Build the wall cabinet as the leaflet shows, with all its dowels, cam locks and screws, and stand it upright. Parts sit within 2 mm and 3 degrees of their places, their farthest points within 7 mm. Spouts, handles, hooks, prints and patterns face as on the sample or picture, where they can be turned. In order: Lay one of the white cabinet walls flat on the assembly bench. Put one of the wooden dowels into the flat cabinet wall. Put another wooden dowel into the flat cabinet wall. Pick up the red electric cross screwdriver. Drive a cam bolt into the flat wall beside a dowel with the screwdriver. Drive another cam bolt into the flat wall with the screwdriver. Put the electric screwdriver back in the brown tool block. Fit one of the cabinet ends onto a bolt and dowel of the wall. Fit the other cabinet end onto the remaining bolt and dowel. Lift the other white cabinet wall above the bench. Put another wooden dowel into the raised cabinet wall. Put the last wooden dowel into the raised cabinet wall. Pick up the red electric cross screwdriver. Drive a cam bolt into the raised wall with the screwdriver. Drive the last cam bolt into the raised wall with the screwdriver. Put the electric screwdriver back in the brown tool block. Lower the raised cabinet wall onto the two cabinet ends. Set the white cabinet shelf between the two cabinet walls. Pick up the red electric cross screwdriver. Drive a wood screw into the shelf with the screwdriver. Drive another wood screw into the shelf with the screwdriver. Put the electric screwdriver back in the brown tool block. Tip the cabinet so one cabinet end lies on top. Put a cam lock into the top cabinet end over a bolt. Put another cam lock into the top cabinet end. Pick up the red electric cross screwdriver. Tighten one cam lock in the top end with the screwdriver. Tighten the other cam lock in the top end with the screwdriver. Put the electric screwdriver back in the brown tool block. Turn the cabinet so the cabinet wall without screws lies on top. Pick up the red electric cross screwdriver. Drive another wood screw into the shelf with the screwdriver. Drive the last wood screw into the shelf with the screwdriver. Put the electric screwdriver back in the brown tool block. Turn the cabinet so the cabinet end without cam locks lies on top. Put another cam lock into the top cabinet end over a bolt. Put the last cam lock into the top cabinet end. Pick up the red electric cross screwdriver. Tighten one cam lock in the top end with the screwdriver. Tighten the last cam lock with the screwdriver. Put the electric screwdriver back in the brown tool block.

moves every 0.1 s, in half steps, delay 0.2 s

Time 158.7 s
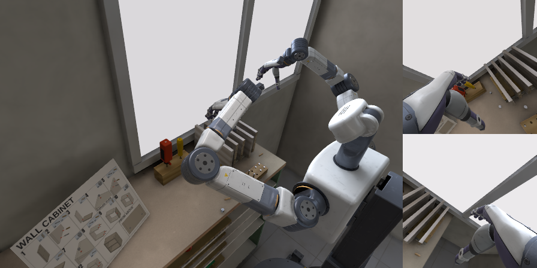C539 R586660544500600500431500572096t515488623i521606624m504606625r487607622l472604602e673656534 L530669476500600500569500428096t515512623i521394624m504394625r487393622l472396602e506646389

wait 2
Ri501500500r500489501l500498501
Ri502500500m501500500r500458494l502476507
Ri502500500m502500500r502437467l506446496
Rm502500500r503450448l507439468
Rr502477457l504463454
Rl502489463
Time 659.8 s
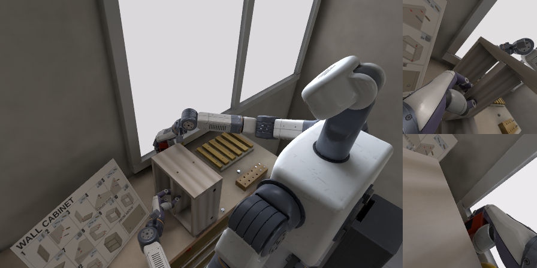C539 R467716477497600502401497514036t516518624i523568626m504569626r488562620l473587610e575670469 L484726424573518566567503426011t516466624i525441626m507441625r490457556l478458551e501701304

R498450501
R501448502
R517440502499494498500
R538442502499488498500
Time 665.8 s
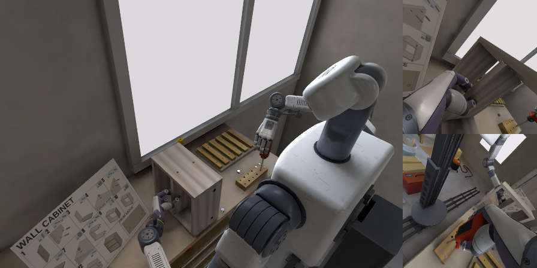C539 R583711482498600494456494411036t515517624i521567626m504569626r488561621l473586610e663651477 L484726424573518566567503426011t516466624i525441626m507441625r490457556l478458551e502701304

R498498501
R497494500
R496488501e500490503
R496480501
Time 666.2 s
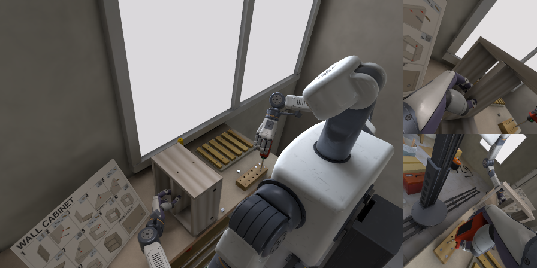C539 R583711482498600494456494411036t515517624i521567626m504569626r488561621l473586610e663651477 L484726424573518566567503426011t516466624i525441626m507441625r490457556l478458551e502701304

R498476501
R498472501
R498468501
R497466500
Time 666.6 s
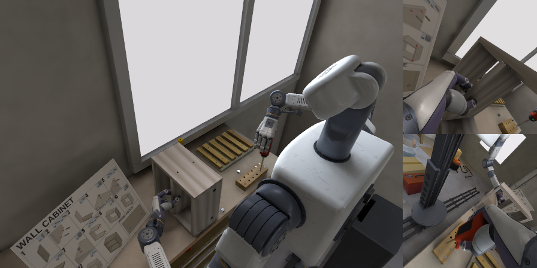C539 R583708482498600494456494411036t515517624i521567626m504569626r488561621l473586610e664649477 L484726424573518566567503426011t516466624i525441626m507441625r490457556l478458551e502701304

R497470500
R498480501
hold
hold
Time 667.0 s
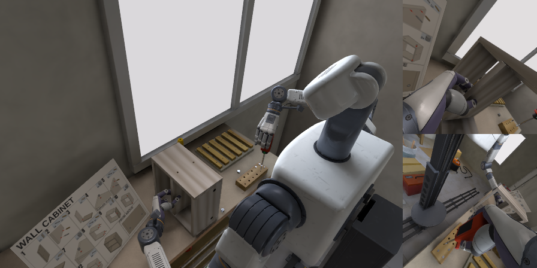C539 R582702482498600494456494411036t515517624i521567626m504569626r488561621l473586610e664647477 L484726424573518566567503426011t516466624i525441626m507441625r490457556l478458551e502701304

hold
R475482489500502500500
R451464476500506500500
R428446464500508500500
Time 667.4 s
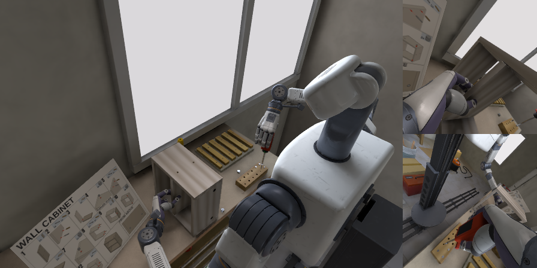C539 R582701482498600494455494411036t515517624i521567626m504569626r488561621l473586610e664647477 L484726424573518566567503426011t516466624i525441626m507441625r490457556l478458551e502701304

R419440459500510500500t502534490m500484493
R413434455498510501500
R414434457498510501500
R414434457498510501500e427516527
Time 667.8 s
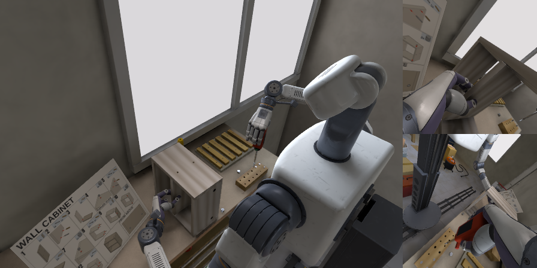C539 R569691474498600494451494413036t515517624i521567626m504569626r488561621l473586610e658651480 L484726424573518566567503426011t516466624i525441626m507441625r490457556l478458551e502701304

R414436457500510500500e419510528
R413436455500510500500e415508526
R412436456498510501500e407504523
R413434455498512501500
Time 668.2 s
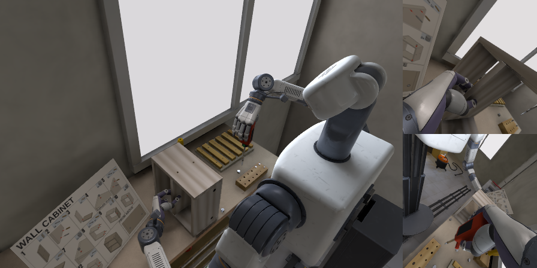C539 R553678466497600494445493417036t515517624i521567626m504569626r488561621l473586610e643655485 L484726424573518566567503426011t516466624i525441626m507441625r490457556l478458551e502701304

R414434457500512503500
R413434455501510502500
R414436457500510500500
R414436457498510501500
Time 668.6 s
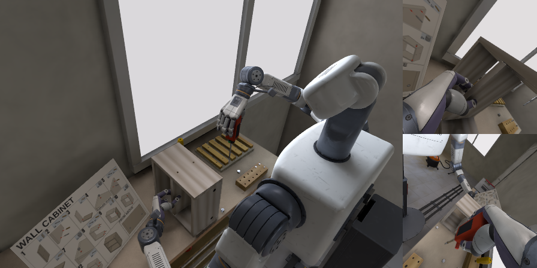C539 R536666457496600494439493421036t515517624i521567626m504569626r488561621l473586610e625655490 L484726424573518566567503426011t516466624i525441626m507441625r490457556l478458551e502701304

R414436457498510501500
R414436457500510503500
R413436455501512502500
R413442455500512500500
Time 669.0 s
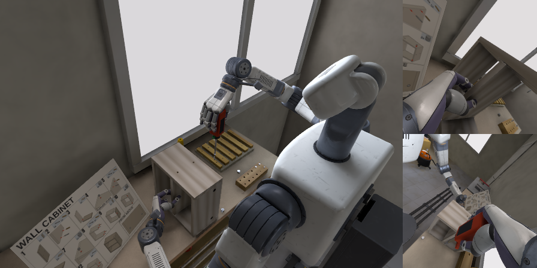C539 R519653448496600494434492425036t515517624i521567626m504569626r488561621l473586610e604650490 L484726424573518566567503426011t516466624i525441626m507441625r490457556l478458551e502701304

R417452457498510501500
R439484470
R466512484500504503500
R486520496
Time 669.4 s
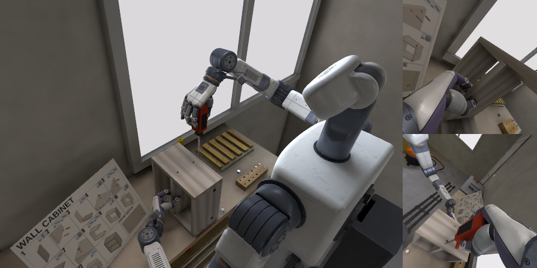C539 R503643439495600494429492430036t515517624i521567626m504569626r488561621l473586610e585642487 L484726424573518566567503426011t516466624i525441626m507441625r490457556l478458551e502701304

hold
hold
R498500501
Lt494481493
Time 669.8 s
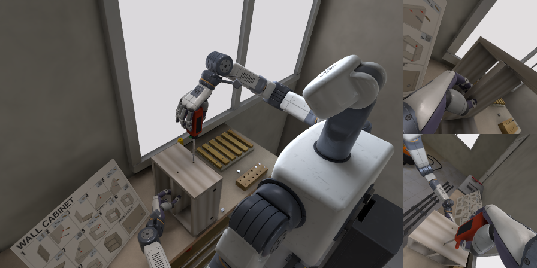C539 R500646438494600494428492431036t515517624i521567626m504569626r488561621l473586610e582642485 L484726424573518566567503426011t516466624i525441626m507441625r490457556l478458551e502701304

Rt501534491
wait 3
L500514500t495477490i497514495m498510495
L499516498t496476490
hold
L500518497
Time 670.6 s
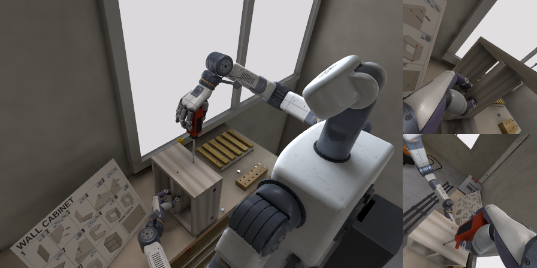C539 R500646438494600494428491431036t515517624i521567626m504568626r488561621l473586610e583643485 L484726424573518566567503426011t516466624i525441626m507441625r490457556l478458551e502701304

R497500503 Lt495476490
hold
L499518498
Lt502475490i496515494m500512495
hold
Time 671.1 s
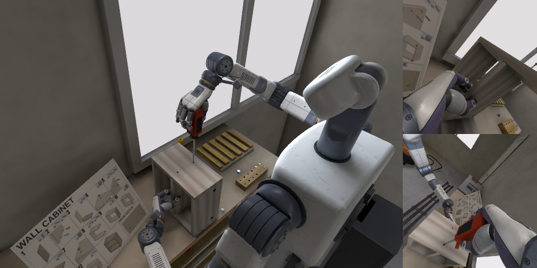C539 R500646438494600494428491431036t515517624i521567626m504568626r488561621l473586610e583643485 L484726424573518566567503426010t516466624i525440626m506441625r490457556l478458551e502701304

hold
hold
L500516497
hold
hold
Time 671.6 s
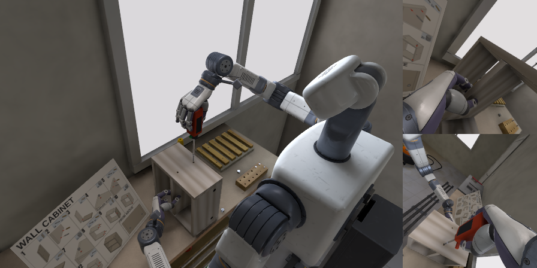C539 R500646438494600494428491431036t515517624i521567626m504568626r488561621l473586610e583643485 L484727424573518566567503426010t519466624i523441626m508441625r490457556l478458551e502701305

Lt498476489m498512494
hold
Rt500534491m501483493
hold
L500516497t497476490
hold
L500518497
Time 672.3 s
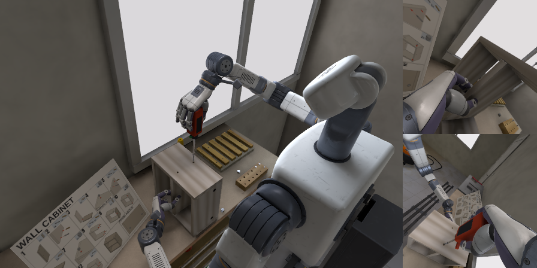C539 R500646438494600494428491431036t515517624i521567626m504568626r488561621l473586610e583643485 L484727424572518567567503426010t519466624i523441626m507441625r490457556l478458551e502701305

hold
L502520496
hold
Lt499476490
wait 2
R498502501
R499504498
R497508500e505498503
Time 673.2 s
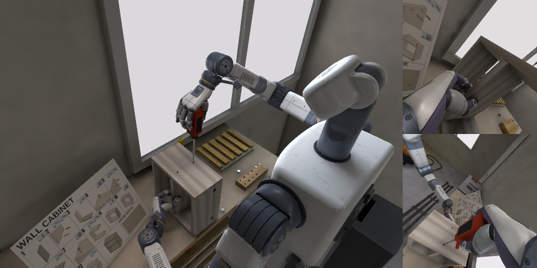C539 R500646438494600494428491431036t515517624i521567626m504568626r488561621l473586610e583643485 L484727424572518567567503426010t520466624i523441626m507441625r490457556l478458551e503702305

R497508500
R497506503
R498504501
R497504503
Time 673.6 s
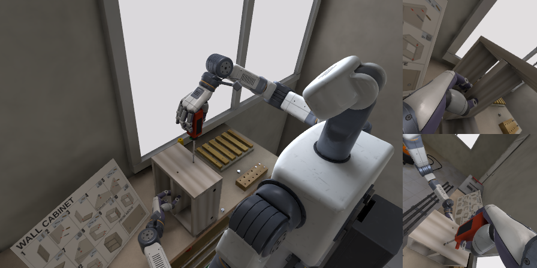C539 R500647438494600494428491431036t515517624i521567626m504568626r488561621l473586610e583643486 L484727424572518567567503426010t520466624i523441626m507441625r490457556l478458551e503702305

R498504501
hold
R498502501
hold
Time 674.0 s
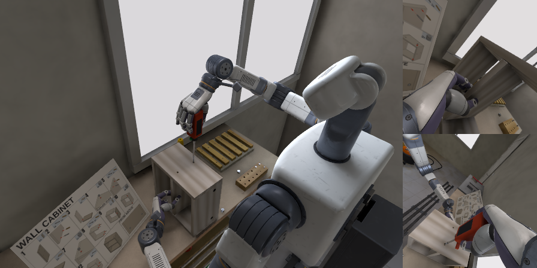C539 R501648438494600494428491431036t515517624i521567626m504568626r488561621l473586610e584643486 L484727424572518567567503426010t520466624i523441626m507441625r490457556l478458551e503702305

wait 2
R496504501
R496510501
R497514503
R500512503
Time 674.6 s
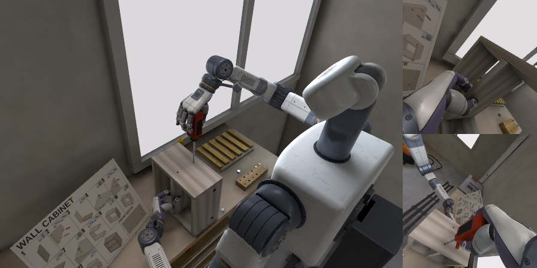C539 R501649438494600494428491431036t515517624i521567626m504568626r488561621l473586610e584644486 L484727424572518567567503426010t520466624i523441626m507441625r490457556l478458551e503702305

R500510503
R498508501
R497508503
R497506503
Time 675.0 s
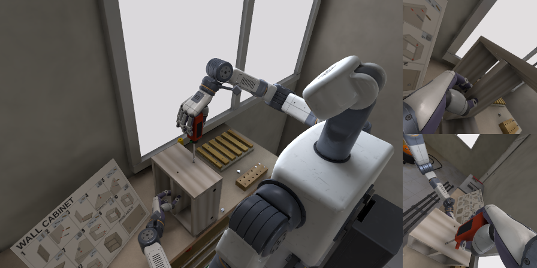C539 R501652438494600494428491431036t515517624i521567626m504568626r488561621l473586610e585645486 L484727424572518567567503426010t520466624i523441626m507441625r490457556l478458551e503702305

R498506501
R498506501
R498508501
R497510503t502534490m500483492
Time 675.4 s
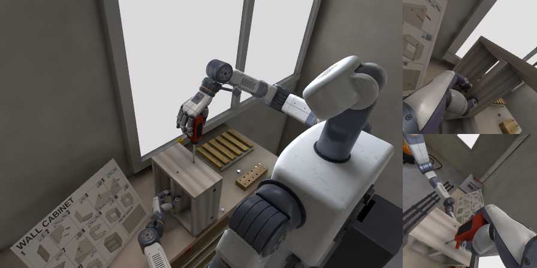C539 R501652438494600494428491431036t514517624i521567626m504568626r488561621l473586610e585646486 L484727424572518567567503426010t520466624i523441626m507441625r490457556l478458551e503702305

hold
R496510501
R496510501500500497500
hold
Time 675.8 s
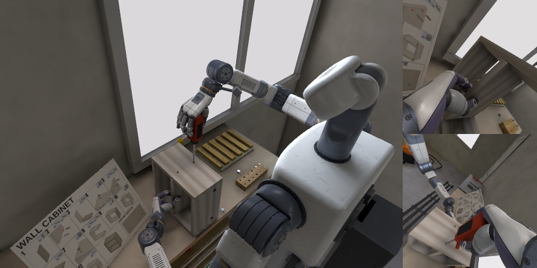C539 R501653438493600494428491431036t515517624i521567626m503568626r488561621l473586610e585646486 L484727424572518567567504426010t520466624i523440626m507441625r490457556l478458551e503702305

hold
R494502502
R494496502
hold
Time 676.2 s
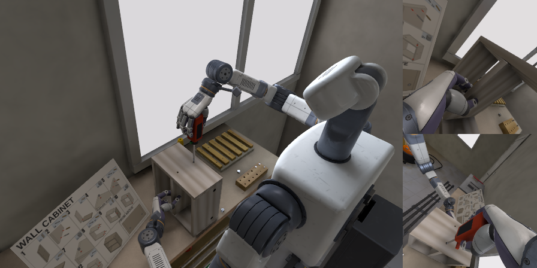C539 R501653438494600494428492431036t515517624i521567626m503568626r488561621l473586610e585646486 L484727424572518567567504426010t520466624i523441626m507441625r490457556l478458551e503702305

R496500501
R497504500
R497506500
R497506500
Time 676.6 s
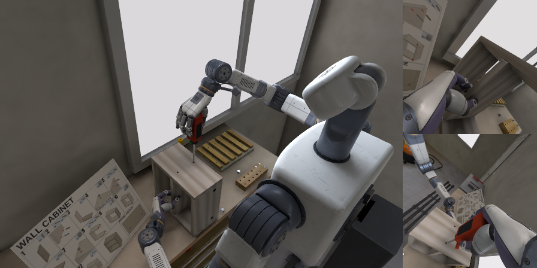C539 R500652438494600494428492431036t515517624i521567626m503568626r488561621l473586610e584646486 L484727424572518567567503426010t520466624i523441626m507441625r490457556l478458551e503702305

R497508503 Lt496476490
hold
R497510503
hold
hold
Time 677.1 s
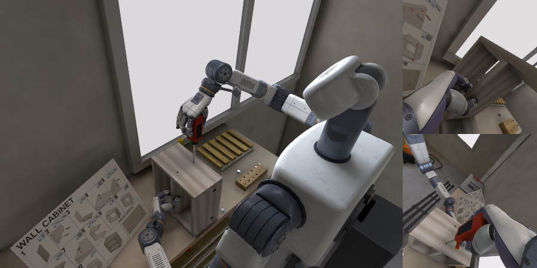C539 R501653438494600494428492431036t515517624i521567626m503568626r488561621l473586610e585646486 L484727424572518567567503426010t520466624i523441626m507441625r490457556l478458551e503702305

hold
R495510504
R495512504
R495516504
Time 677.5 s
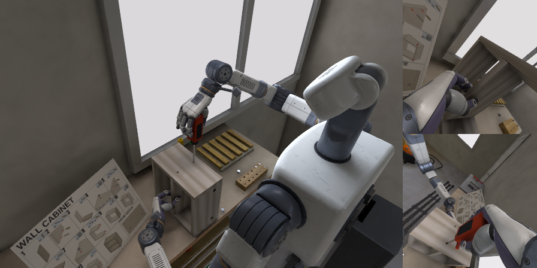C539 R501653438494600494428492431036t515517624i521567626m503568626r488561621l473586610e585646486 L484727424572518567567503426010t520466624i523441626m507441625r490457556l478458551e503702305

R498518504
hold
R497520505
hold
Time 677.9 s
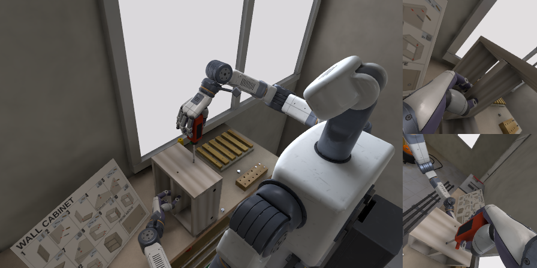C539 R501653438494600494428492431036t515517624i521567626m503568626r488561621l473586610e585646486 L484727424572518567567504426010t520466623i523440626m507441625r490457556l478458551e503702305

hold
R495520504
R495520504
hold
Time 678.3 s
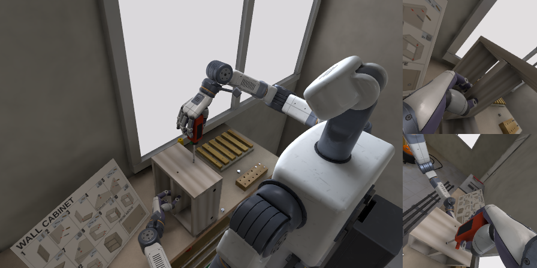C539 R501653438494600494428491431036t514517624i521567626m503568626r488561621l473586610e585646486 L484727424572518567567504426010t520466623i523440626m507441625r490457556l478458551e503702305

hold
R495520504
hold
hold
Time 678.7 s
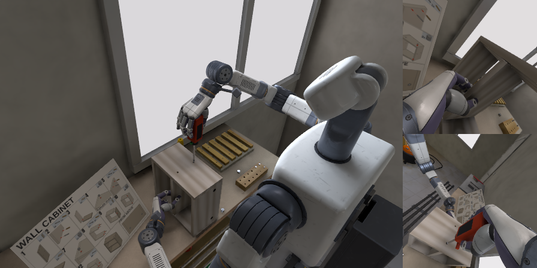C539 R501653438494600494428491431036t514517624i521567626m503568626r488561621l473586610e585647486 L484727424572518567567504426010t520466623i523440626m507441625r490457556l478458551e503702305

hold
hold
hold
R495518504
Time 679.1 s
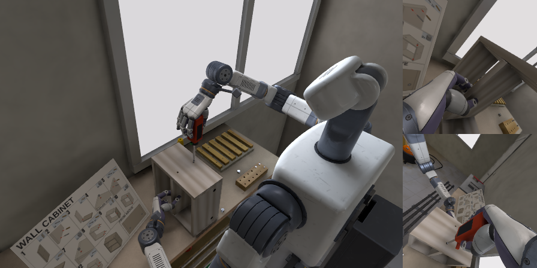C539 R501654438494600494428491431036t514517624i521567626m503568626r488561621l473586610e585647486 L484727424572518567567504426010t520466623i523440626m507441625r490457556l478458551e503702305

hold
R495518504
hold
R495518504
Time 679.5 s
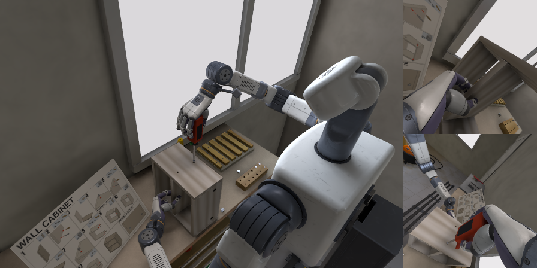C539 R501654438494600494428492431036t514517624i521567626m503568626r488561621l473586610e585647486 L484727424572518567567504426010t520466623i523440626m507441625r490457556l478458551e502702305

hold
R495520504
hold
hold
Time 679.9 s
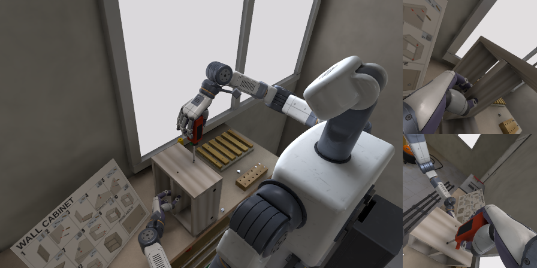C539 R501654438494600494428492431036t514517624i521567626m503568626r488561621l473586610e585647486 L484727424572518567567504426010t520466623i523440626m507441625r490457556l478458551e502702305

hold
hold
hold
R495520507t504534491i499476490r500499500
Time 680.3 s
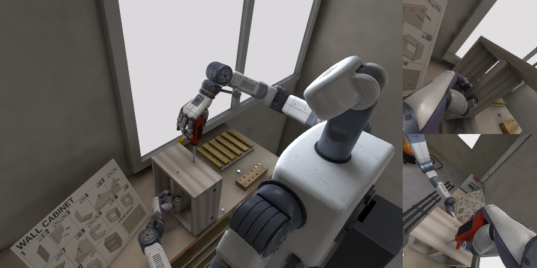C539 R501654438494600494428492431036t514517624i521567626m503568626r488561621l473586610e585647486 L484727424572518567567504426010t520466623i523440626m507441625r490457556l478458551e502702305

hold
hold
R495520504
hold
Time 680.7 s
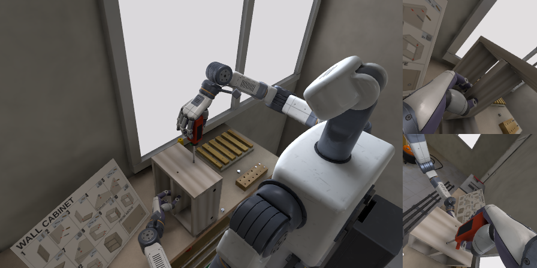C539 R501654438494600494428491431036t514517624i520567626m503568626r487561621l473586610e585647486 L484727424572518567567504426010t520465623i523440626m507440625r490457556l478458551e502702305

hold
hold
R494520505
hold
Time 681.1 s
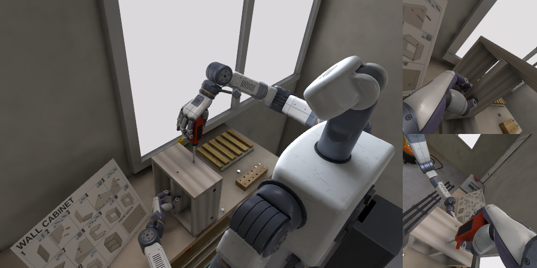C539 R501655438494600494428491431036t514517624i520567625m503568626r487561621l473586610e585647486 L484727424572518567567504426010t520465623i523440626m507440625r490457556l478458551e502702305

hold
R495520504
hold
hold
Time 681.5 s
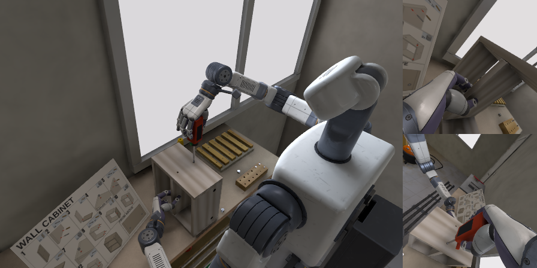C539 R501655438494600494428491431036t514517624i520567625m503568626r487561621l473586610e585647486 L484727424572518567567504426010t520465623i523440626m507440625r490457556l478458551e502702305

hold
R494520505
hold
hold
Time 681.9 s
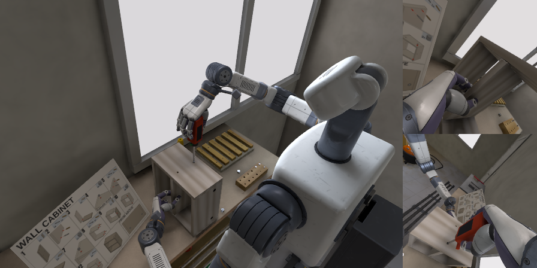C539 R501655438494600494429492431036t514517624i520567625m503568626r487561621l473586610e585647486 L484727424572518567567504426010t520465623i523440626m507440625r490457556l478458551e502702305

R495520504 Lt495477491
hold
hold
R494522505
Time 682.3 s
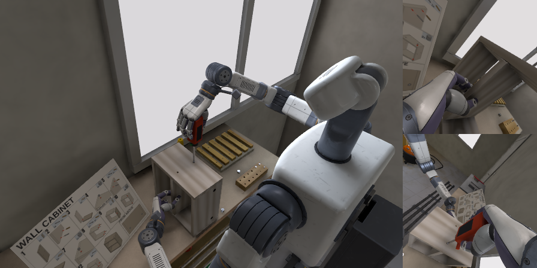C539 R501655438494600494429492431036t514516624i520567625m503568626r487561621l473586610e585648486 L484727424572518567567504426010t520465623i523440626m507440625r490457556l478458551e502702305

hold
hold
hold
hold
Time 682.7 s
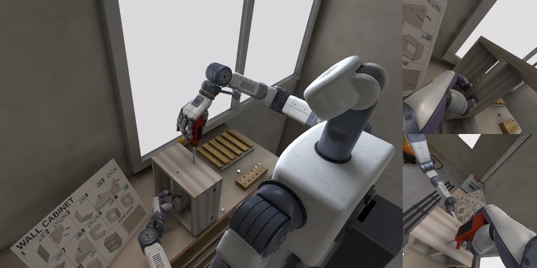C539 R501655438494600494429492431036t514516624i520567625m503568626r487561621l473586610e585648485 L484727424572518567567503426010t519465624i523440626m507440625r490457556l478458551e502702305

hold
R494522505
hold
hold
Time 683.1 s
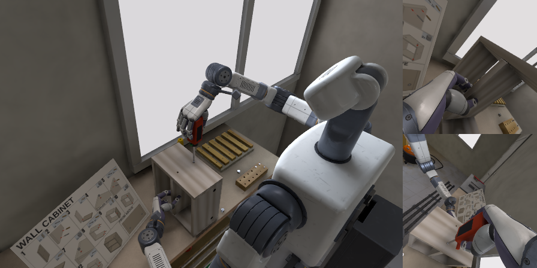C539 R501655438494600494429492431036t514516624i520567625m503568626r487561621l473586610e585648485 L484727424572518567567503426010t519465624i523440626m507440625r490457556l478458551e502702305

hold
R494522505
Rt505534491m501484493
hold
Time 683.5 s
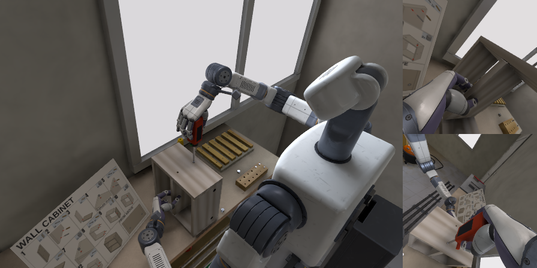C539 R501655438494600494429492430036t514516624i520567625m503568626r487561621l473586610e585648485 L484727424572518567567503426010t519465624i523440626m507440625r490457556l478458551e502702305

R497522505
hold
R494524505
hold
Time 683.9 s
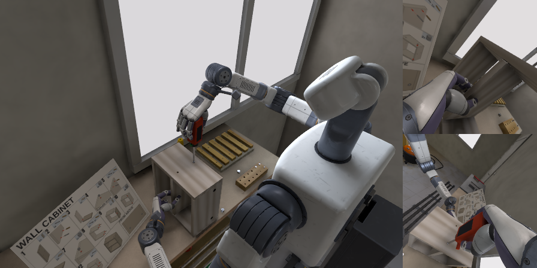C539 R501656438494600494429492430036t514517624i520567625m504568626r487561621l473586610e585648485 L484727424572518567567503426010t519465624i523440626m507440625r490457556l478458551e502702305

Rt504535490i500479493m501487496r501496499
hold
hold
R494524505
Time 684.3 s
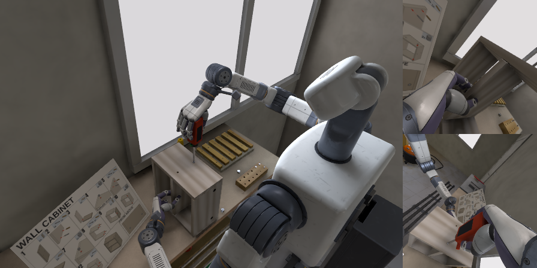C539 R501656437494600494429492430036t513517624i520567625m504569626r487561621l473586610e585648485 L484727424572518567567503426010t519465624i523440626m507440625r490457556l478458551e502702305

hold
hold
hold
R494524505
